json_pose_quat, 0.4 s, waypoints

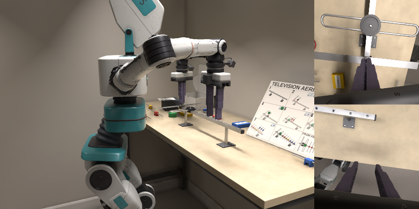R 399 -299 181, 0 0 -100, 35 -94 0, 46. L 350 222 132, 0 0 -100, -82 -58 0, 2. Base. Camera 119 -1351 452, 5 98 -21, 100 -6 -1
{"right": {"position": [0.399, -0.299, 0.181], "rotation": [0.002, -0.984, -0.178, 0.001], "gripper": 0.046}, "left": {"position": [0.350, 0.222, 0.132], "rotation": [0.000, -0.888, 0.460, -0.002], "gripper": 0.002}, "base": [0.000, 0.000, 0.000]}

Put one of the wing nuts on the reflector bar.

{"right": {"position": [0.401, -0.300, 0.181], "rotation": [0.000, -0.983, -0.182, -0.002]}, "left": {"rotation": [0.000, -0.887, 0.462, -0.002], "gripper": 0.034}}
